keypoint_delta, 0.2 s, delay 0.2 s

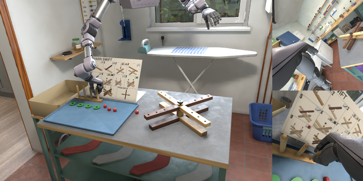R -317 612 1379, 0 100 -1, 62 0 78, 11, tips 15 34 125, 22 61 126, 5 60 126, -11 40 66, -27 38 60. L 516 255 1610, 24 91 -35, -1 36 93, 96, tips 15 12 123, 26 -105 124, 5 -106 125, -16 -106 122, -40 -102 103. Base. Camera 691, -3 41 91, 100 7 0

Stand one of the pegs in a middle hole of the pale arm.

R500498500507500509493500491t501513496i500493498m500492497r500500497l500500497
